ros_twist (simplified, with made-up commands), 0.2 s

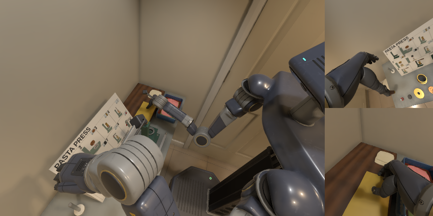R 575 -329 807, 44 -2 -90, -6 -100 -1, 25, tips 15 18 124, 15 74 125, 7 43 74, -10 40 66, -21 39 60. L 537 294 1186, 0 0 -100, -100 0 0, 96, tips 15 12 123, 21 -106 124, 4 -106 125, -13 -107 122, -28 -104 102. Base. Camera 387 378 1603, 8 -66 -74, -96 -26 12

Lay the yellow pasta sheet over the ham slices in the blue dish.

right_twist: {linear: {x: 0.000, y: 0.018, z: 0.004}, angular: {x: 0.00, y: 0.00, z: 0.00}}
right_gripper: {position: 0.010}
right_thumb: {thumb_x: -0.001, thumb_y: 0.012, thumb_z: -0.003}
right_index: {index_x: 0.000, index_y: -0.016, index_z: -0.001}
right_middle: {middle_x: 0.000, middle_y: 0.000, middle_z: 0.000}
right_ring: {ring_x: 0.000, ring_y: 0.000, ring_z: 0.000}
right_little: {little_x: 0.000, little_y: 0.000, little_z: 0.000}
left_twist: {linear: {x: 0.000, y: 0.000, z: 0.000}, angular: {x: 0.00, y: 0.00, z: 0.00}}
left_gripper: {position: 0.096}
left_thumb: {thumb_x: 0.000, thumb_y: 0.000, thumb_z: 0.000}
left_index: {index_x: 0.000, index_y: 0.000, index_z: 0.000}
left_middle: {middle_x: 0.000, middle_y: 0.000, middle_z: 0.000}
left_ring: {ring_x: 0.000, ring_y: 0.000, ring_z: 0.000}
left_little: {little_x: 0.000, little_y: 0.000, little_z: 0.000}
cmd_vel: {linear: {x: 0.000, y: 0.000}, angular: {z: 0.00}}
